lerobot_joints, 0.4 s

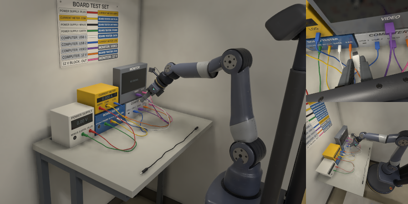R joints 14 23 80 26 43 -41, 625 -72 148, 64 15 -75, 22 -97 0, 15. Torso joints 275. Base. Camera -85 1008 569, 49 -81 -32, -85 -53 6
{"j1.pos": 14.1, "j2.pos": 22.5, "j3.pos": 79.8, "j4.pos": 26.4, "j5.pos": 42.7, "j6.pos": -40.8, "grip.pos": 13, "t1.pos": 274.6, "forward.pos": 0.0, "left.pos": 0.0, "turn_left.pos": 0.0}

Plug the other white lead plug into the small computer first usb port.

{"j1.pos": 10.6, "j2.pos": 29.1, "j3.pos": 84.1, "j4.pos": 16.9, "j5.pos": 26.9, "j6.pos": -24.2, "grip.pos": 0, "t1.pos": 274.6, "forward.pos": 0.2, "left.pos": 0.0, "turn_left.pos": 0.0}
